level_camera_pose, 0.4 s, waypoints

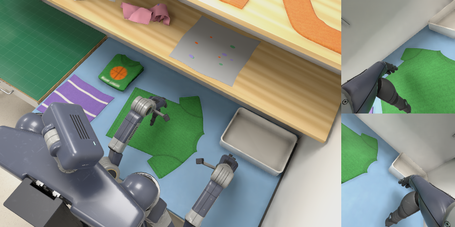R 294 1304 502, 0 100 0, 50 0 87, 96, tips 15 -12 123, 21 106 124, 4 106 125, -13 107 122, -28 104 102. L 13 1272 760, 0 100 0, -50 0 -87, 96, tips 15 12 123, 21 -106 124, 4 -106 125, -13 -107 122, -28 -104 102. Base. Camera 2224, 5 86 52, 100 -6 0
R573826376500600500550500587096t500500500i500500500m500500500r500500500l500500500 L503818440500600500450500413096t500500500i500500500m500500500r500500500l500500500 B500500500

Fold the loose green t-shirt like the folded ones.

R566828377500600500549500587091t500511503i500494502m500495500r500494500l500497502 L497821439500600500451500413092t500490503i500506502m500505500r500506500l500503502
